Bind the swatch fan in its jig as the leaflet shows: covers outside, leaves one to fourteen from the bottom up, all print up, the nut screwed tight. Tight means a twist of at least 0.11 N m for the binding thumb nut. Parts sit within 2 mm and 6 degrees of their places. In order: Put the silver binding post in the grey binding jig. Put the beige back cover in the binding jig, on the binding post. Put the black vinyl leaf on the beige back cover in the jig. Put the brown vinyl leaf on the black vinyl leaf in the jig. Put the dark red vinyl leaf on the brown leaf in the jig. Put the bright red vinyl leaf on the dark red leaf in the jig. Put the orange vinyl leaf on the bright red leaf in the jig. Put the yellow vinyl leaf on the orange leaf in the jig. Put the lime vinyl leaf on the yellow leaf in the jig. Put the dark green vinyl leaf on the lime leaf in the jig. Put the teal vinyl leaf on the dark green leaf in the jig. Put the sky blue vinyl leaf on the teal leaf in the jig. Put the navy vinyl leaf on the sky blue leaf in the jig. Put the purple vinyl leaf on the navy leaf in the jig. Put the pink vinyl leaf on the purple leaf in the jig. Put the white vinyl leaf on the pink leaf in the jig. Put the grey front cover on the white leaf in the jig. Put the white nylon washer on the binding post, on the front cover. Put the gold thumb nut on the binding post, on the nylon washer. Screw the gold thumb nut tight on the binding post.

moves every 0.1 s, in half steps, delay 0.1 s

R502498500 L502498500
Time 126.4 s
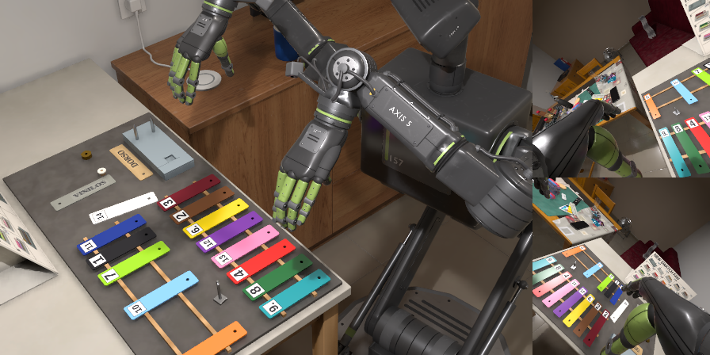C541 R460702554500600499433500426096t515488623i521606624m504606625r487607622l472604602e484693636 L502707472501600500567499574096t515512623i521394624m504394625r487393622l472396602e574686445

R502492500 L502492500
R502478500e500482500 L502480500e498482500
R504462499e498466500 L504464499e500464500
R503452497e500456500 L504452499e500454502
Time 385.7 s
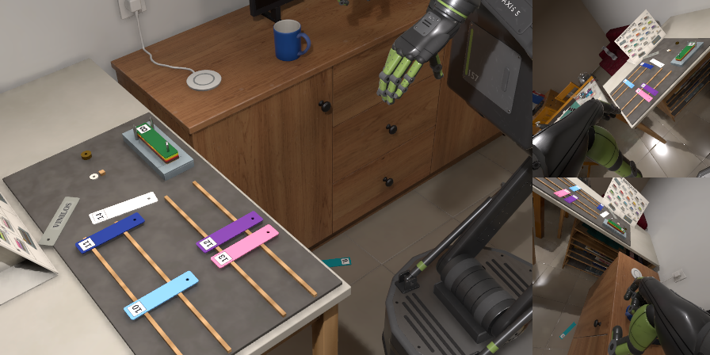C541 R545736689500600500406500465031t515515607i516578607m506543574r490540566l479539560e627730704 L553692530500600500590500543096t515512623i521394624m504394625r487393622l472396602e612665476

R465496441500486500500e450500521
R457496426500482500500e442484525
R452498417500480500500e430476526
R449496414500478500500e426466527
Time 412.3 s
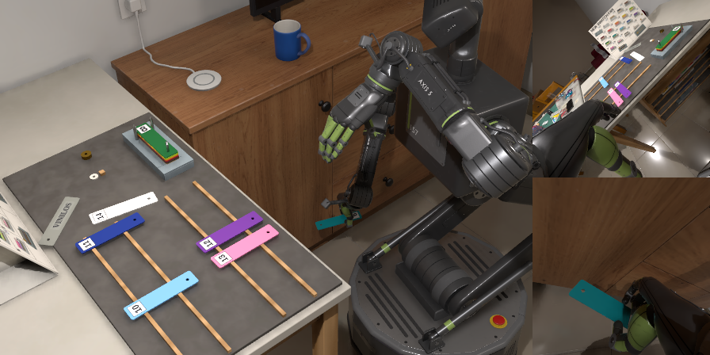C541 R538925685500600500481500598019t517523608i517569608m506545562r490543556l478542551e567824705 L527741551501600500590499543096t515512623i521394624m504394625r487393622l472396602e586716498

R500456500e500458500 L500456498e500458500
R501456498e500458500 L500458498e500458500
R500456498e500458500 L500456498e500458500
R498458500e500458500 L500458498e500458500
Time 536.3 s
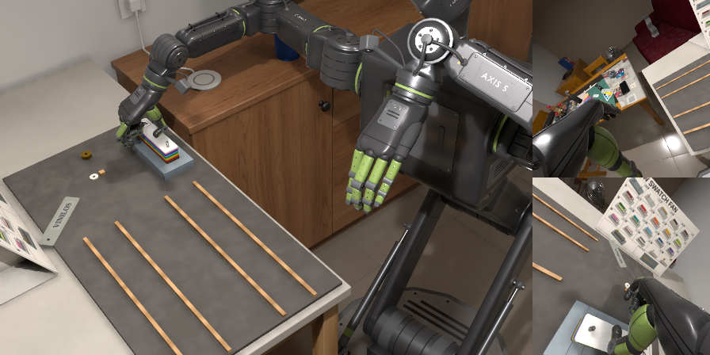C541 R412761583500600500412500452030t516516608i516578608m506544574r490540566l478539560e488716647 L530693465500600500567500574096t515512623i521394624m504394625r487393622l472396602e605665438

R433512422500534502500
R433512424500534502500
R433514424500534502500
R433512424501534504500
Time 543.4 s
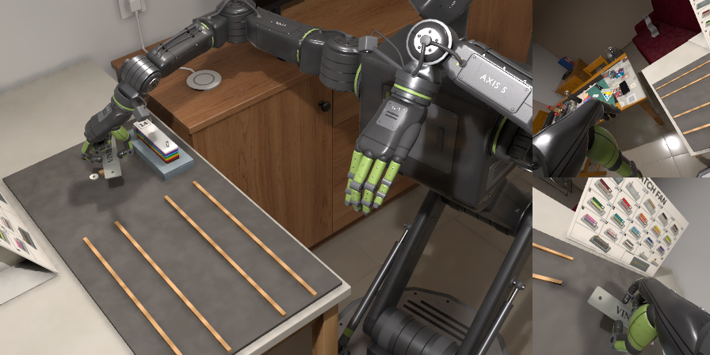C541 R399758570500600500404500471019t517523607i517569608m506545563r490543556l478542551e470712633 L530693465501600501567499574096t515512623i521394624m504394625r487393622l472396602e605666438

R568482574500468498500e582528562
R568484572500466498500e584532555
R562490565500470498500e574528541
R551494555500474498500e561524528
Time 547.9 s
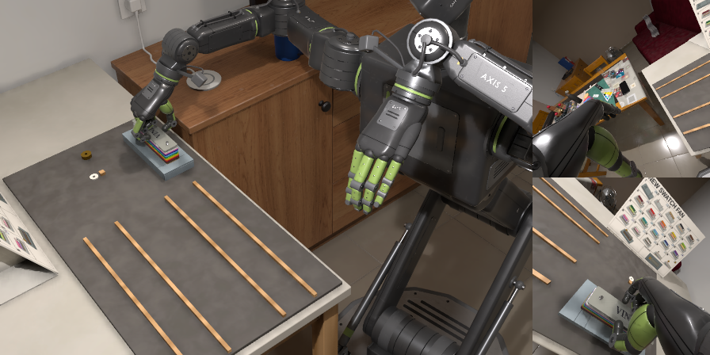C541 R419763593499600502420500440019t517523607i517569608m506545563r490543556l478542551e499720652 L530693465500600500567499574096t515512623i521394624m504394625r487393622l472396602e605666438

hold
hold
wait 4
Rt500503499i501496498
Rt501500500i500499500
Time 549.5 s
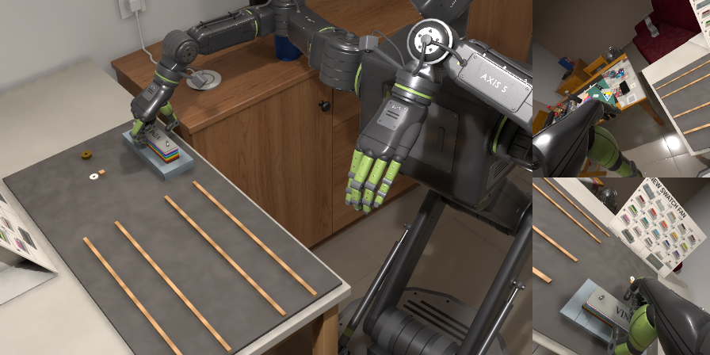C541 R419763593499600502421500439031t516515607i516578608m506544570r490541561l478539556e499720651 L530693465500600500567499574096t515512623i521394624m504394625r487393622l472396602e605666438

R502498500l500500502
Ri500500499r500500502l501499503
Rl501499502
hold
R502498500r500499501
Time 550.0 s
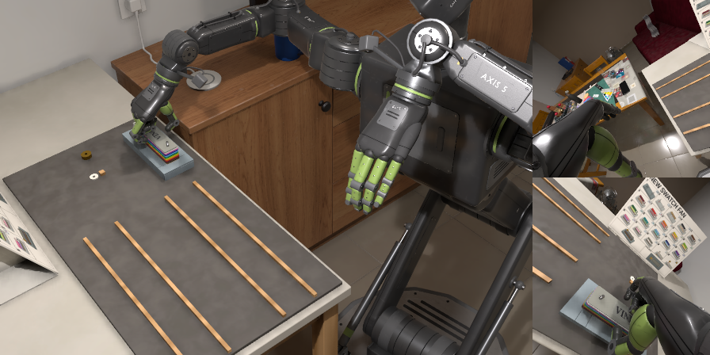C541 R420763593499600502421500439030t516515607i516578607m506544574r490541565l479539560e499720652 L530693465500600500567499574096t515512623i521394624m504394625r487393622l472396602e605666438

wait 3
R501490498t500505499i500495500
R500484498498502499500
R495478495498508499500
R488478493498514499500t501504500i501495500
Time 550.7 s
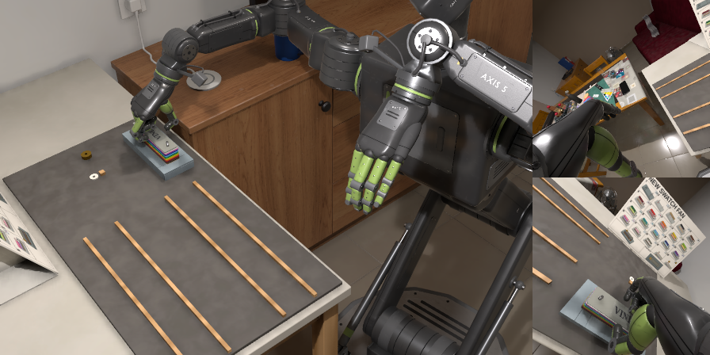C541 R419761593499600501420500440024t516519606i516574607m506544574r490540566l479539560e498720651 L530693465500600500567499574096t515512623i521394624m504394625r487393622l472396602e605666438

R479486489498524500500e479500491
R472496486500532500500
R469502483500536500500t500502500
R469504483500538502500
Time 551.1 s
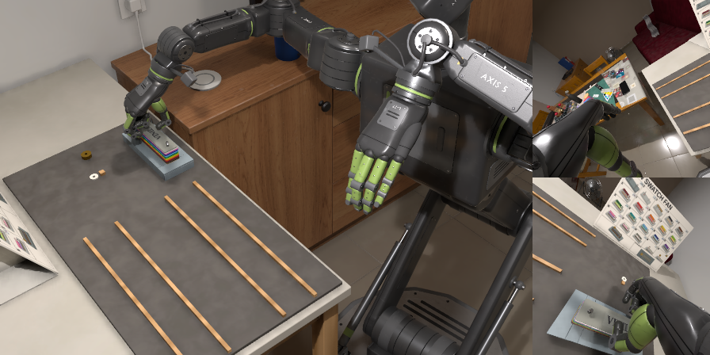C541 R414759590500600500410500457019t517522606i517570607m506544574r490540566l479539560e492719649 L530693465500600500567499574096t515512623i521394624m504394625r487393622l472396602e605666438

R468504481500538502500t500498500
R468504481500538502500t500500499i500497500r500500499l500500499
R467502484500538502500t500501500i499500500r501500500l501500500
R467500484500538502500i500499500r500500499l500500499
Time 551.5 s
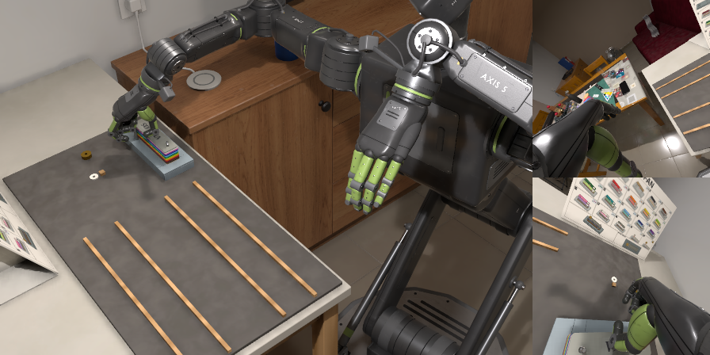C541 R408761587500600500402500481019t517522606i517569607m506544574r490540566l479539560e486716646 L530693465500600500567499574096t515512623i521394624m504394625r487393622l472396602e605666438

R469498483500538500500i500502500r500500501l500500501
R469498483500538500500
R469500483500538502500
R469502483500538502500
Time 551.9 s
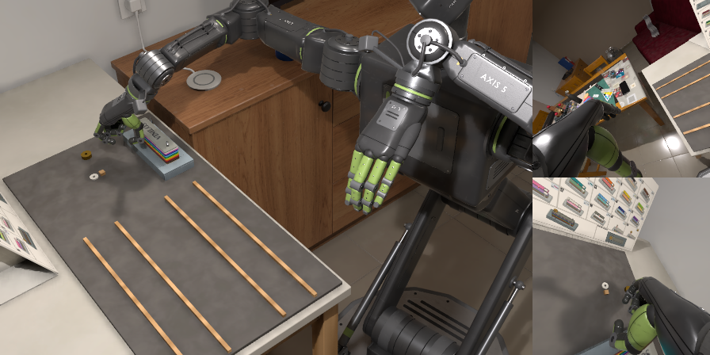C541 R399761584501600500401501514017t516524606i517570607m506544574r490540566l478539560e474713637 L530693465500600500567499574096t515512623i521394624m504394625r487393622l472396602e605666438

R469508483500538502500
R469514483502538501500
R469516483502538501500
R469518483500538500500
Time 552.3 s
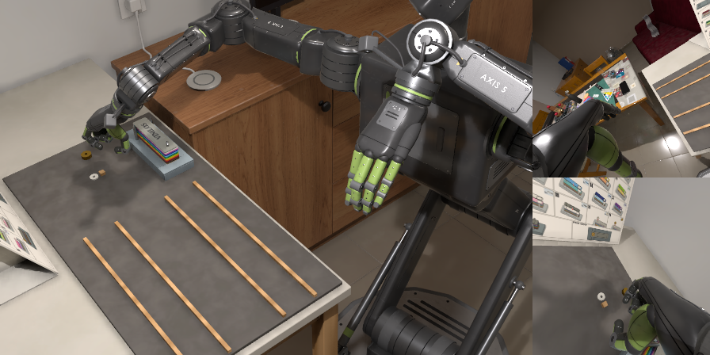C541 R392764580500600500409500542017t516524606i517570607m506544574r490540566l478539560e464710626 L530693465500600500567499574096t515512623i521394624m504394625r487393622l472396602e605666438

R471518485500536500500
R474516486500532502500
R481512488500524502500e477492456
R488506493500516502500e486492468
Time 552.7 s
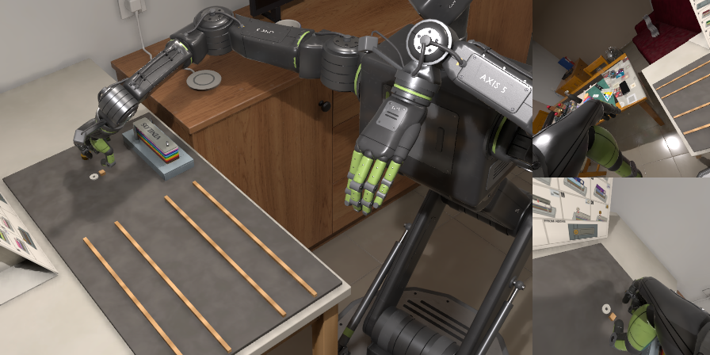C541 R385769577500600500423500563017t517524606i517570607m506544574r490540566l478539560e457709615 L530693465501600500567499574096t515512623i521394624m504394625r487393622l472396602e605665438

R496500499500508502500
hold
hold
R502496500500500500500
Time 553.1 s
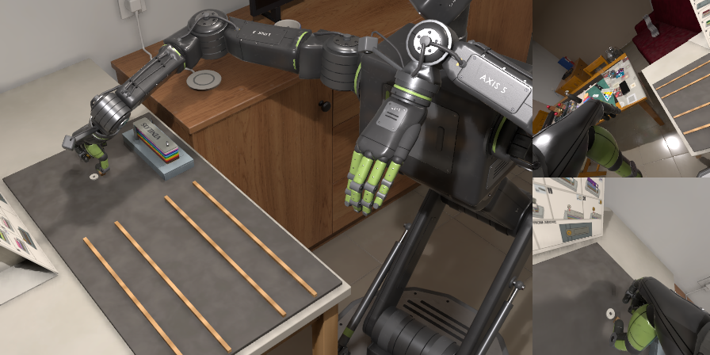C541 R384769576500600500426500568017t517524606i517570607m506544574r490540566l478539560e456708613 L530693465501600500567499574096t515512623i521394624m504394625r487393622l472396602e605665438

hold
hold
hold
hold
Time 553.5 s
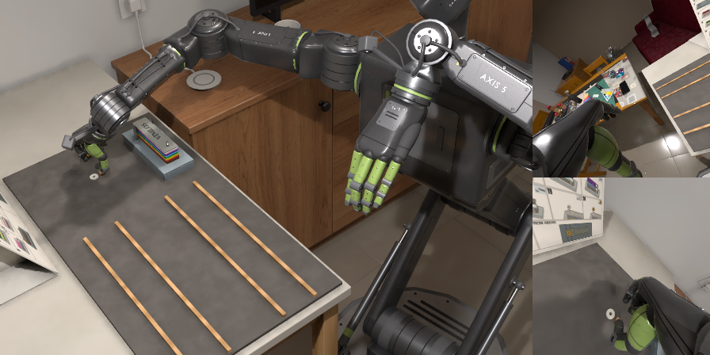C541 R384769576500600500426500568017t517524606i517570607m506544574r490540566l478539560e456708613 L530693465501600500567499574096t515512623i521394624m504394625r487393622l472396602e605665438

R504496501
hold
R504496501
hold
R502496501
hold
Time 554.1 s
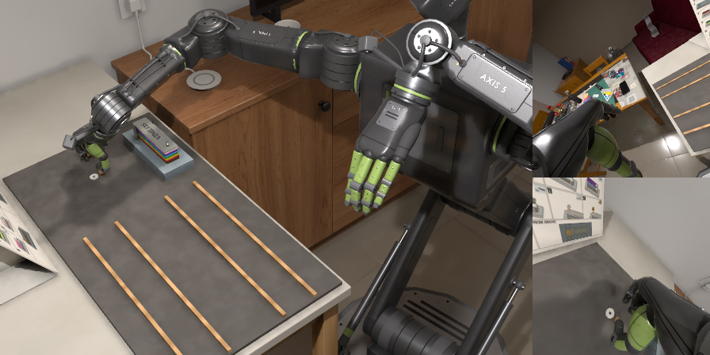C541 R384769576500600500426500568017t517524606i517570607m506544574r490540566l478539560e456708613 L530693465501600500567499574096t515512623i521394624m504394625r487393622l472396602e605665438

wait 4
R500510498
R497524497
R497532497
R500534498
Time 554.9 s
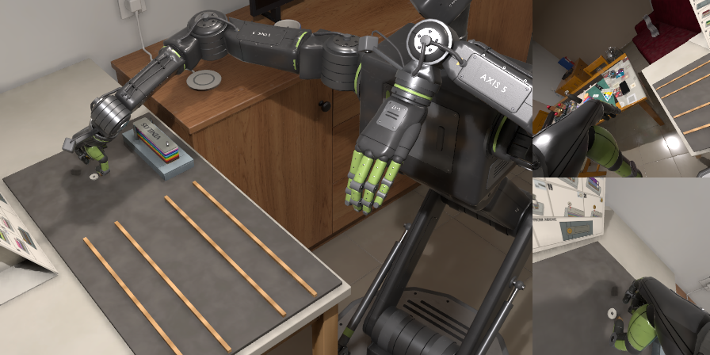C541 R383772576500600500426500568017t517524606i517570607m506544574r490540566l478539560e456709612 L530693465501600500567499574096t515512623i521394624m504394625r487393622l472396602e605665438

R501524498498498500500
R502512500
hold
hold
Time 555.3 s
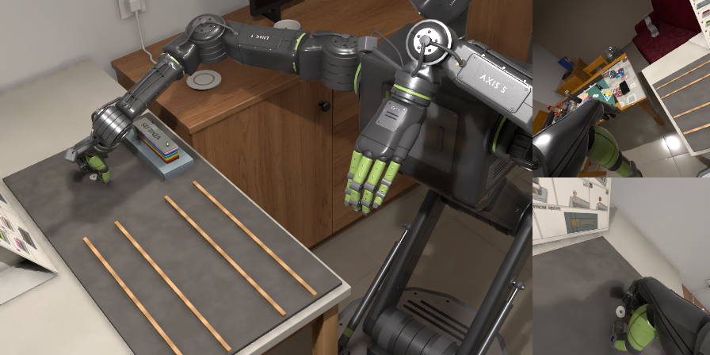C541 R383778576500600500426500567017t517524606i517570607m506544574r490540566l478539560e455710611 L530693465501600500567499574096t515512623i521394624m504394625r487393622l472396602e605665438

hold
R502498500
R502500500
hold
R504502501i500500501
Rt501499500
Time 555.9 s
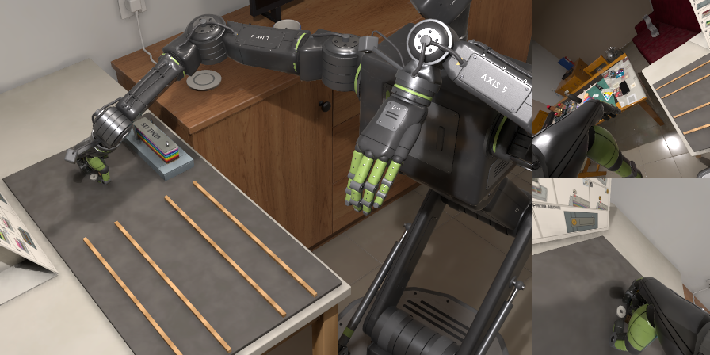C541 R383778576500600500426500567017t517525606i517570607m506544574r490540566l478539560e455711611 L530693465500600500567499574096t515512623i521394624m504394625r487393622l472396602e605665438

hold
hold
Rt501504501i500495501
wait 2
Rt500503500i500495500
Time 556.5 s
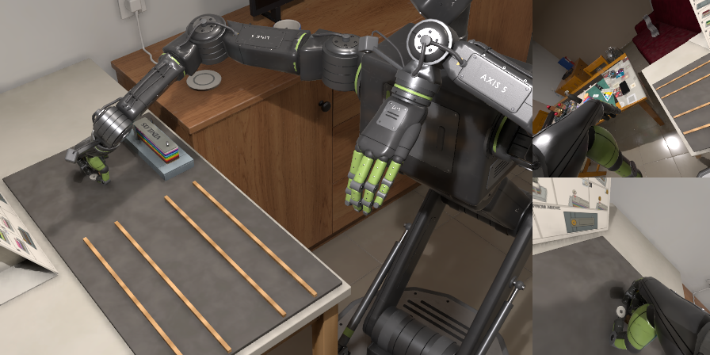C541 R383778576500600500426500567014t517526607i517567608m506544574r490540566l478539560e455711611 L530693465500600500567499574096t515512623i521394624m504394625r487393622l472396602e605665438

Ri501495500
Rt500498500i501495500
Ri501495500
Ri500495500
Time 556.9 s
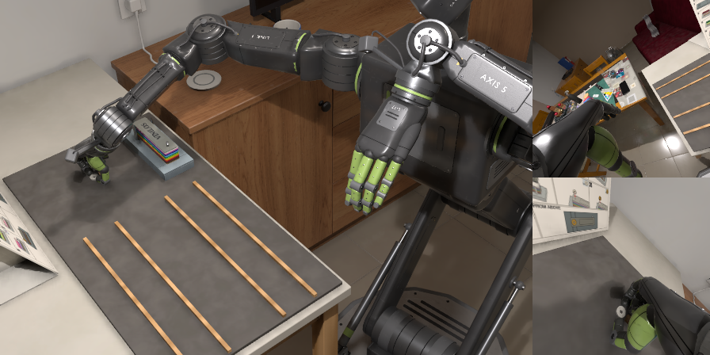C541 R383778576500600499426500567012t517526606i518562607m506544574r490540566l478539560e455711611 L530693465501600500567499574096t515512623i521394624m504394625r487393622l472396602e605665438

hold
R504502499i500495500
hold
Ri501495500
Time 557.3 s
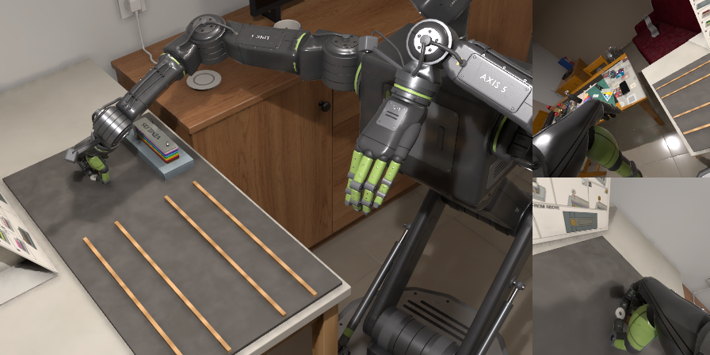C541 R383778576500600500426500567011t518525606i518558608m506544574r490540566l478539560e455711611 L530693465500600500567499574096t515512623i521394624m504394625r487393622l472396602e605665438

Ri500495500
hold
Ri500495500
R503500497i501495500
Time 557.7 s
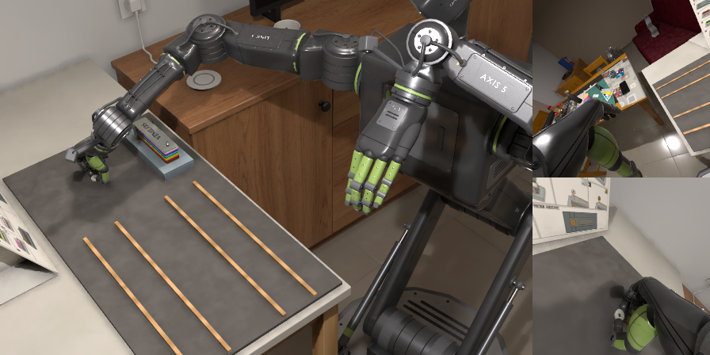C541 R383778576500600500426500567010t518525607i519556608m506544574r490540566l478539560e455711611 L530693465501600500567499574096t515512623i521394624m504394625r487393622l472396602e605665438

R503498497t499501500i500499500l500500499
R505492497t500504499i501498499m500500499r500500498l500500498
R506484499i500499498m500500497r500500497l501500497
R509472502502496500500t500504498i500497498
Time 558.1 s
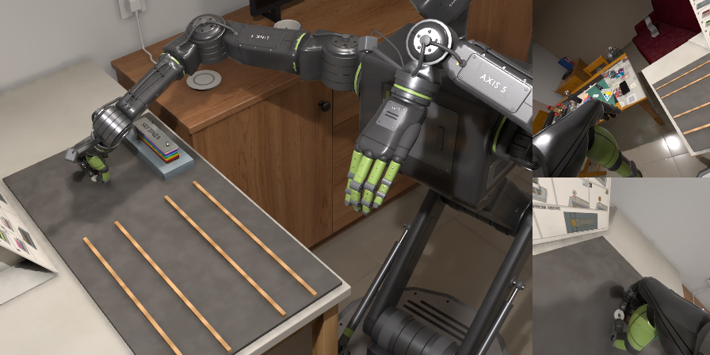C541 R383777576500600500426500567008t517526607i519555609m506544573r490540565l478539559e455710611 L530693465501600500567499574096t515512623i521394624m504394625r487393622l472396602e605665438

R517462502502486500500m500500497r500500497l501501497
R528458503500478500500m500500497r500500497
R537460507500470500500t500502499m500500497
R541462508500464500500
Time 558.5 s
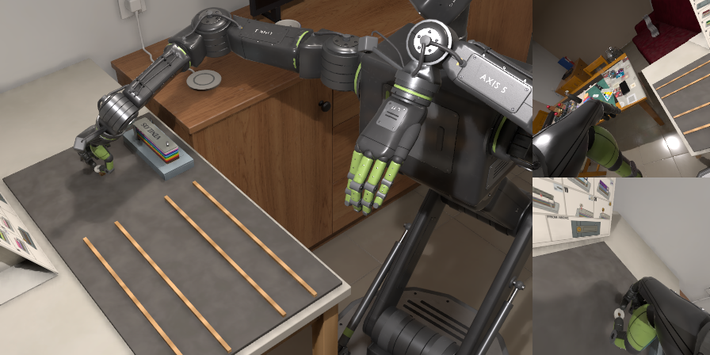C541 R388769577500600501416500555008t518527607i518556609m507544569r490540561l479540555e460709620 L530693465501600500567499574096t515512623i521394624m504394625r487393622l472396602e605665438

R543464508500462500500r500501498l500501499
R545468505500462498500
R545472505500462498500e541514549
R545476505500462498500e545516546
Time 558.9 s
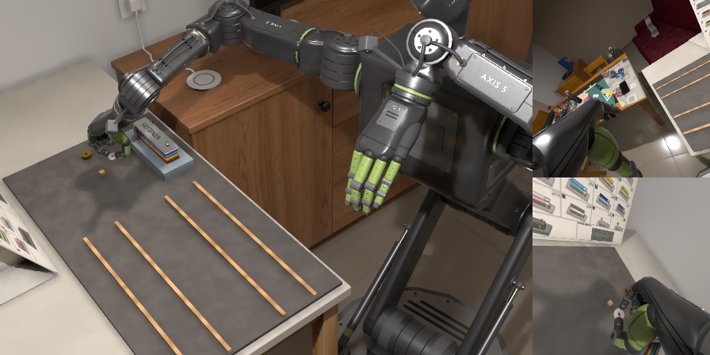C541 R397762578500600501404500528008t518527607i518556609m507544568r490541560l479541554e469711631 L530693465501600500567499574096t515512623i521394624m504394625r487393622l472396602e605666438

R545482507500462498500e546518544
R543488508500462500500
R543494508500462500500
R545494507500462498500
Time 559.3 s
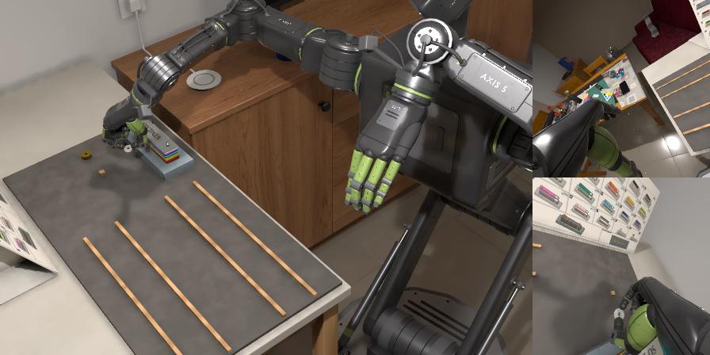C541 R406760579499600501400499503008t518527607i518556609m507544568r490541560l479541554e476714638 L530693465501600500567499574096t515512623i521394624m504394625r487393622l472396602e605665438

R545492505500462498500
R543492506500462498500
R543492506500462498500e541516525
R543490508500462498500e543518524
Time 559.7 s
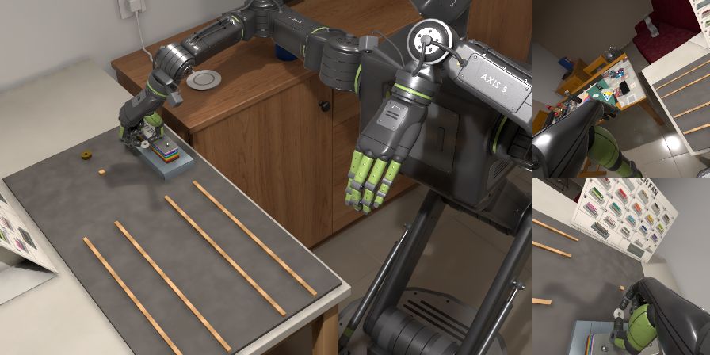C541 R415759581500600501403500474008t518527607i518556609m507544568r490541560l479541554e486716645 L530693465501600500567499574096t515512623i521394624m504394625r487393622l472396602e605666438

R543488508500462500500e540518519
R540488504500464500500e538510519
R538492503500468498500e528508512
R530498503500476498500
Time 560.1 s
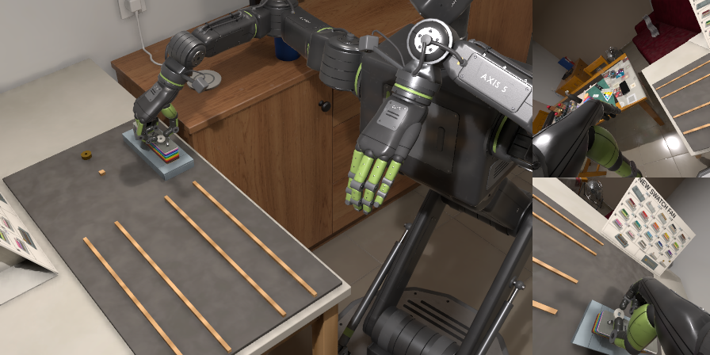C541 R425757582500600501416500446008t518527607i518556609m507544568r490541560l479541554e496720650 L530693465500600500567499574096t515512623i521394624m504394625r487393622l472396602e605666438

R517502502500486500500
R508504500500492500500
hold
hold
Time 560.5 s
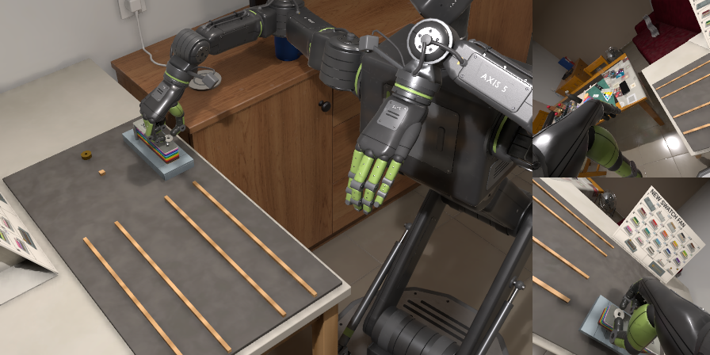C541 R427757583499600500420500440008t518527607i518556609m507544568r490541560l479541554e498721651 L530693465500600500567499574096t515512623i521394624m504394625r487393622l472396602e605665438

hold
hold
hold
R500498498
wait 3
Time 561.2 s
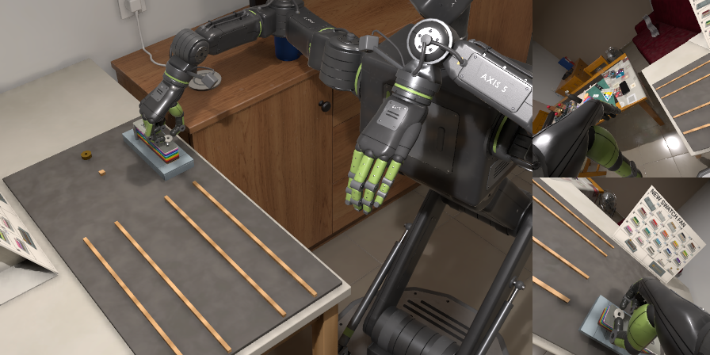C541 R427758583499600500420500440008t518527607i518556609m507544568r490541560l479541554e498721651 L530693465500600500567499574096t515512623i521394624m504394625r487393622l472396602e605665438

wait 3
R500500500494500500500
R496502501487502497500
R495502503485502498500
R496502501487500499500
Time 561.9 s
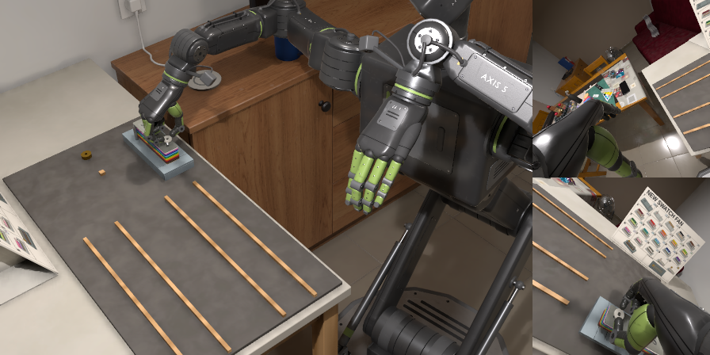C541 R426758583501600494419497441008t518527607i518556609m507544568r490541560l479541554e499721651 L530693465500600500567499574096t515512623i521394624m504394625r487393622l472396602e605665438

R500504500491500498500
R502504500
R501502498500500500500
R501500498
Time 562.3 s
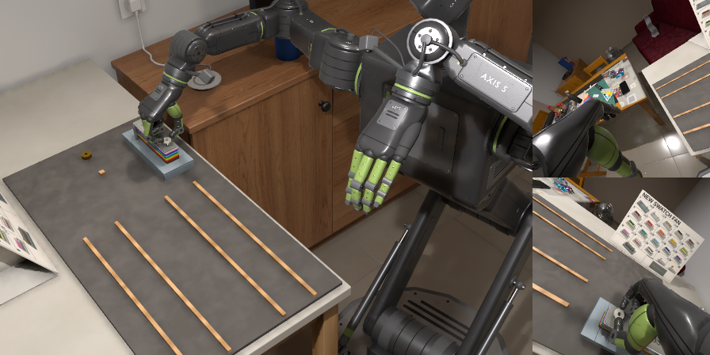C541 R426759583502599489419495441008t518527607i518556609m507544568r490541560l479541554e500723652 L530693465500600500567499574096t515512623i521394624m504394625r487393622l472396602e605665438

hold
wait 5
R500500500
R500504500
R502508500
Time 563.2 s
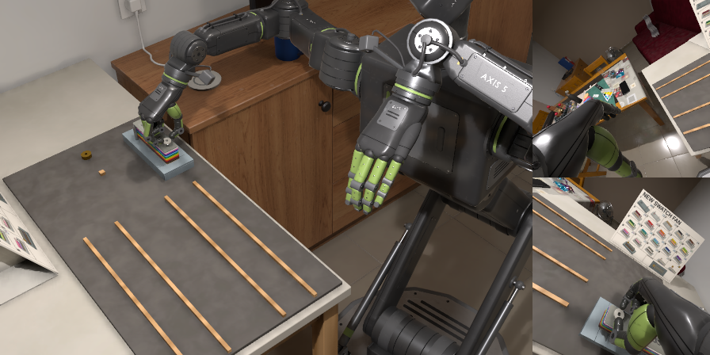C541 R426760583501599489419495441008t518527607i518556609m507544568r490541560l479541554e500723652 L530693465500600500567499574096t515512623i521394624m504394625r487393622l472396602e605665438

R501508498
R501506498
R501504498
R502504500
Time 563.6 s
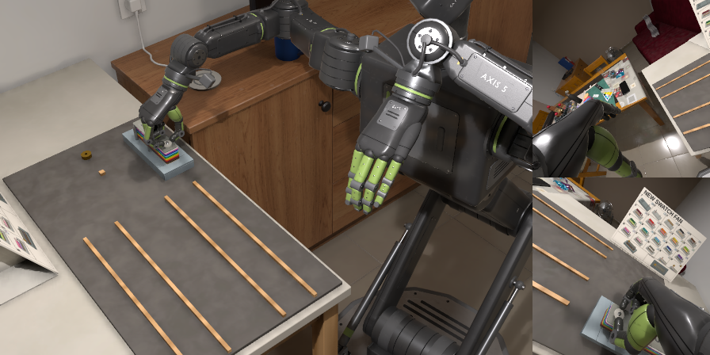C541 R426762583501599489419495441008t518527607i518556609m507544568r490541560l479541554e501723652 L530693465500600500567499574096t515512623i521394624m504394625r487393622l472396602e605665438

hold
R500502500
R500504498
R501504498
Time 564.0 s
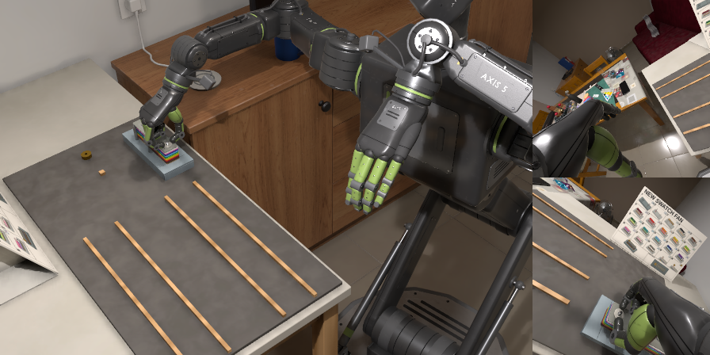C541 R425763583501599489419494441008t518527607i518556609m507544568r490541560l479541554e501723652 L530693465500600500567499574096t515512623i521394624m504394625r487393622l472396602e605665438

R501504498
R502504500
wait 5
Rt499501500i500497499
Rt500499500i500499500
Rt500498500i500502500
Rt500495501i500505500
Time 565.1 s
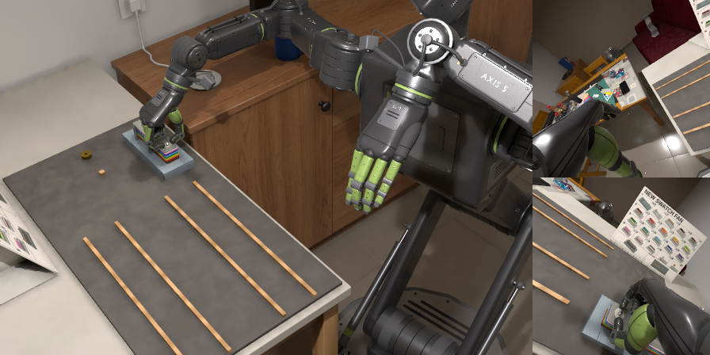C541 R426763583501599489419494441008t518527607i518557609m507544568r490541560l479541554e501722652 L530693465500600500567499574096t515512623i521394624m504394625r487393622l472396602e605665438

Rt499491500i498515499m500500502r500500502l500499501
Rt498491500m500500504l500499503
Rt498490500i498508499m500500505r500501503l500499504
Ri500502500r500500502l501499503
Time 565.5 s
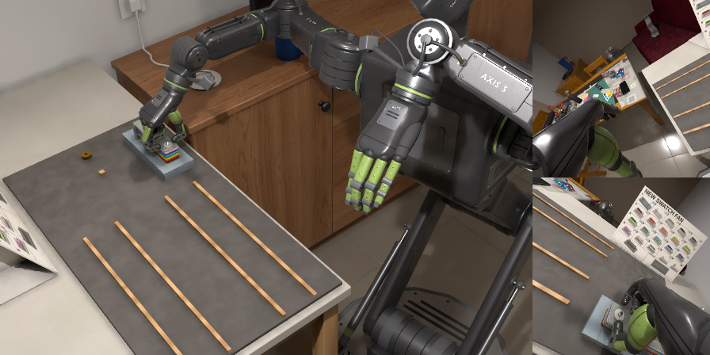C541 R425763583501599489419495441021t516520606i517570608m507544571r490541562l478540556e501722652 L530693465500600500567499574096t515512623i521394624m504394625r487393622l472396602e605665438

Rt499494500m500500502r500500502l500500502
R502502500t500495500m500500501r500500502l500500501
R502500500m500500501r500500502l500500501
Rt501498500
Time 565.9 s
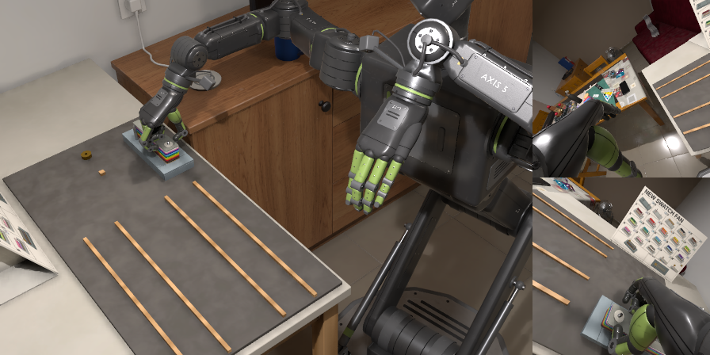C541 R425763583501599489419495441026t515516607i517571608m507544573r490541564l478539559e500722652 L530693465500600500567499574096t515512623i521394624m504394625r487393622l472396602e605665438

R502500500t502500500r500499501
R502496500t501506499
Rt501508499r500499501
hold
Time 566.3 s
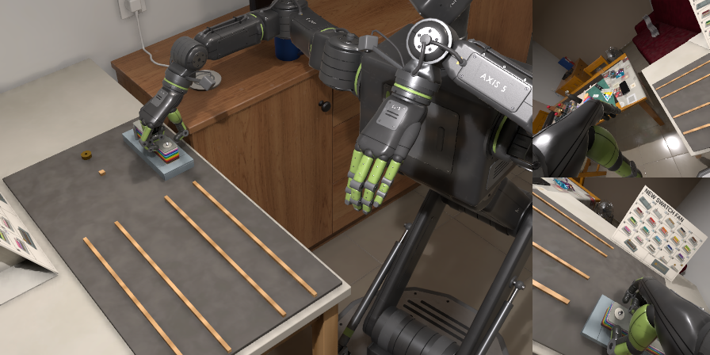C541 R426763583501599489419495441024t517518607i517571608m507544574r490540566l479539559e501722652 L530693465500600500567499574096t515512623i521394624m504394625r487393622l472396602e605665438

Rt500504500
hold
hold
hold
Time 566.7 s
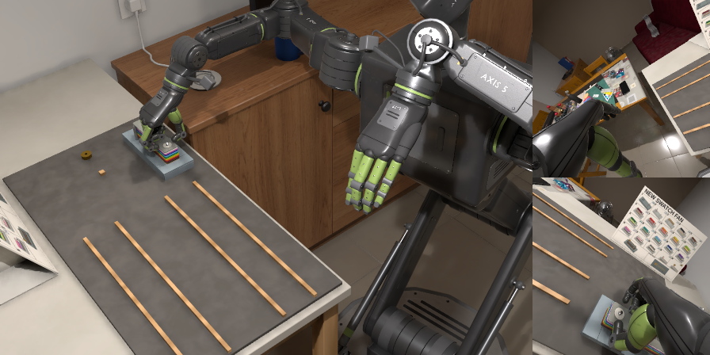C541 R426763583501599489419495441018t517524606i517571608m507544574r490540566l479539559e501722652 L530693465500600500567499574096t515512623i521394624m504394625r487393622l472396602e605665438

hold
R501492498
R501486498
R501476498504500501500
R501468498506500500500e488500495
R501464496511500501500
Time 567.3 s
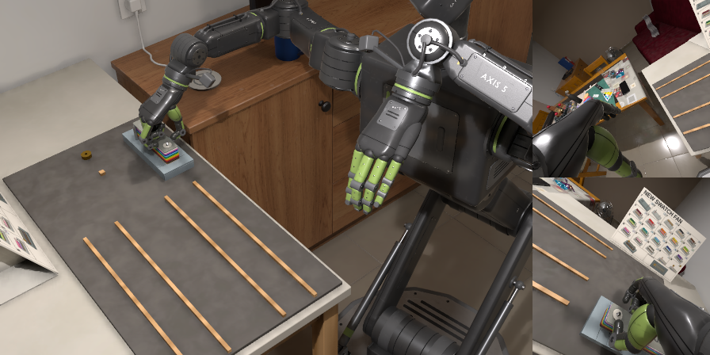C541 R426759583501600491419495441018t517524606i517571608m507544574r490540566l479539559e500722652 L530693465500600500567499574096t515512623i521394624m504394625r487393622l472396602e605665438

R501462496513500503500
R501472496513500501500
R501480498508500500500
hold
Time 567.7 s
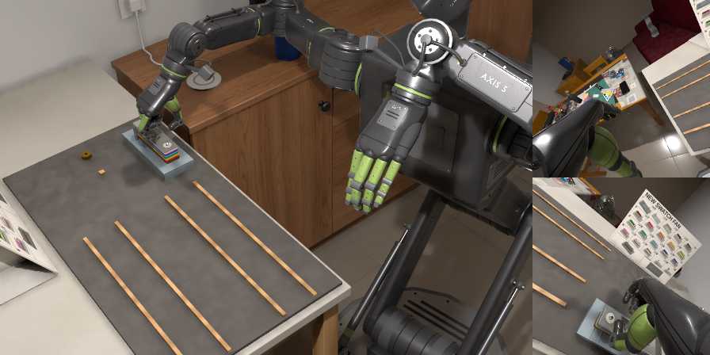C541 R426753583500600498419499441018t517524606i517571608m507544574r490540566l479539559e497720651 L530693465500600500567499574096t515512623i521394624m504394625r487393622l472396602e605665438

hold
hold
Rt500500501i500501502m500500501
Rt501495509i500508511m499501512
Rt501483516i501521517m498510532
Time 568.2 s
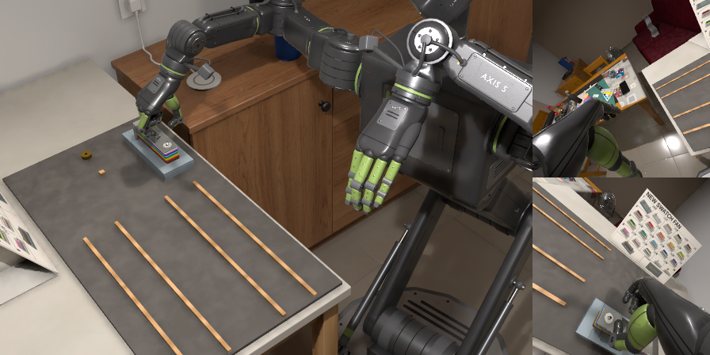C541 R426752583500600500419500441020t517523609i517573612m506543577r490540566l479539559e496720650 L530693465500600500567499574096t515512623i521394624m504394625r487393622l472396602e605665438

Rt501472516i503530514m499539547
Rt499471508i506525505m501559538
Rt499480501i506513499m502545519
Rt497491499i504504499m501526502
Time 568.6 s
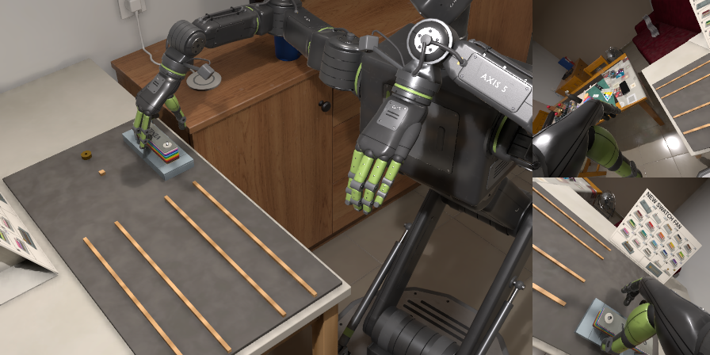C541 R426752583500600500419500441092t517492624i522602625m506595626r490540566l479539559e496720650 L530693465500600500567499574096t515512623i521394624m504394625r487393622l472396602e605665438

Rt498496499m500512499
Rm500508500
hold
R494496500t500512501i500488501m500488500
